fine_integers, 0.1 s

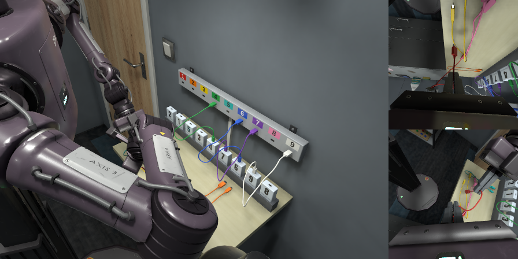R 257 44 162, -13 51 -85, 59 73 35, 2. L 286 152 133, 29 -65 -71, 91 41 0, 2. Base. Camera 280 -587 796, 20 75 -63, 97 -26 0
25707,4389,16233,-8206,-26556,-6687,201,28567,15204,13284,13234,20347,-5476,240,0,0,0

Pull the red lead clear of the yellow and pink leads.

27358,3294,16045,-9383,-26185,-6288,0,30153,14740,13593,13296,20297,-5887,0,2,0,0
